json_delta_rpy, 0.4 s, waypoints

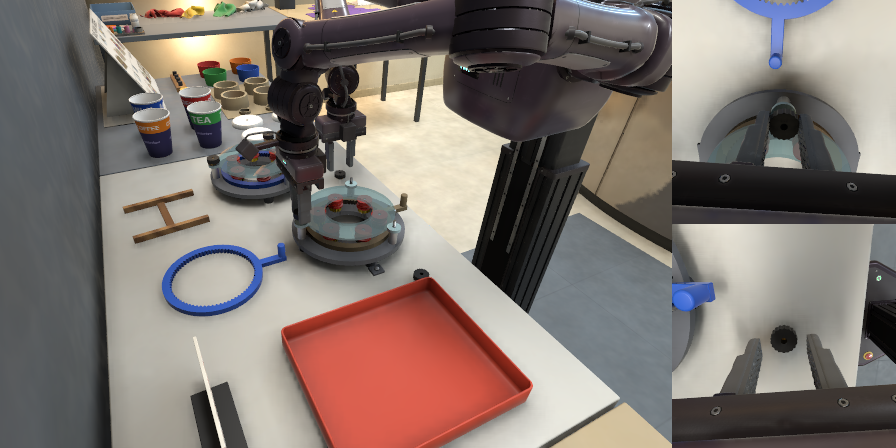R 314 -225 40, 0 -1 -100, -100 0 0, 42. L 501 -5 88, 0 0 -100, -2 -100 0, 26. Base. Camera 719 587 519, -35 -73 -59, -90 43 1

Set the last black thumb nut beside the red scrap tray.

{"right": {"position": {"x": 1.1, "y": 12.9, "z": 50.9}, "rotation": {"roll": 0.2, "pitch": 0.1, "yaw": -39.0}, "grip": 0.44}, "left": {"position": {"x": 14.3, "y": 28.7, "z": 18.5}, "rotation": {"roll": -0.4, "pitch": -0.1, "yaw": -12.8}, "grip": 0.08}, "base": {"forward": -0.1, "left": -0.1, "turn_left": 0.0}}
